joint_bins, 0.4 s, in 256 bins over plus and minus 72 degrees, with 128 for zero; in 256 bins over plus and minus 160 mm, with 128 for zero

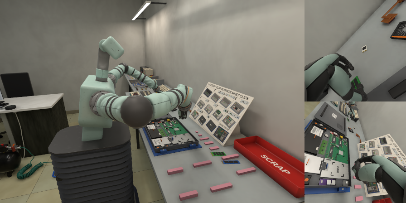R joints 77 99 -60 124 124 -56 2, 451 -247 163, 0 0 -100, 58 82 0, 0, tips 28 66 80, 24 92 102, 5 34 53. L joints 98 90 -115 89 88 -26 45, 574 478 37, 1 0 -100, -99 -10 -1, 25, tips 13 -13 91, 13 -66 91, 6 -36 63. Torso joints 178. Base. Camera 127 -943 534, 22 92 -32, 97 -25 -3

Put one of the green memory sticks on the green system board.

128 128 128 128 128 128 128 0 128 128 128 128 128 128 128 128 128 114 124 138 106 168 131 81 79 128 128 128 128 128 128 128 128 128 128 128 128 128
